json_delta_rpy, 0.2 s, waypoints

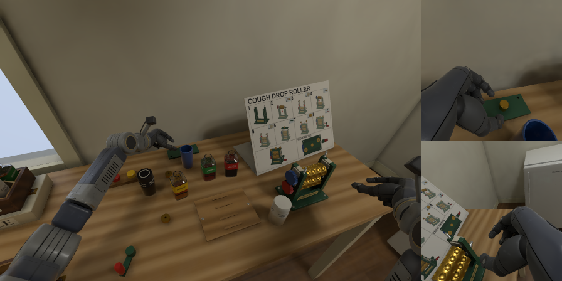R 445 -375 193, 74 25 -63, 34 -94 3, 18, tips 15 24 124, 15 70 125, 7 44 74, -10 40 66, -21 39 59. L 727 182 70, 25 -67 -70, -93 -36 1, 21, tips 15 -21 124, 15 -72 125, 7 -44 74, -10 -41 66, -22 -39 60. Base. Camera 120 3 582, 78 3 -63, 4 -100 0

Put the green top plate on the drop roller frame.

{"right": {"position": {"x": -0.4, "y": 0.2, "z": 0.2}, "thumb": {"thumb_x": -0.2, "thumb_y": -0.1, "thumb_z": 0.0}, "index": {"index_x": -0.1, "index_y": 0.4, "index_z": 0.0}, "middle": {"middle_x": 0.0, "middle_y": 0.1, "middle_z": 0.2}, "ring": {"ring_x": -0.1, "ring_y": 0.1, "ring_z": -0.4}, "little": {"little_x": 0.1, "little_y": -0.5, "little_z": 0.2}}, "left": {"position": {"x": 14.3, "y": -0.4, "z": -12.1}, "rotation": {"roll": 0.5, "pitch": 0.1, "yaw": 0.0}, "thumb": {"thumb_x": 0.2, "thumb_y": -0.2, "thumb_z": 0.0}, "index": {"index_x": 0.0, "index_y": 0.3, "index_z": 0.0}, "middle": {"middle_x": -0.1, "middle_y": -0.2, "middle_z": -0.5}, "ring": {"ring_x": 0.0, "ring_y": -0.1, "ring_z": 0.1}, "little": {"little_x": 0.2, "little_y": 0.0, "little_z": 0.1}}, "base": {"forward": 0.1, "left": 0.1, "turn_left": 0.0}}
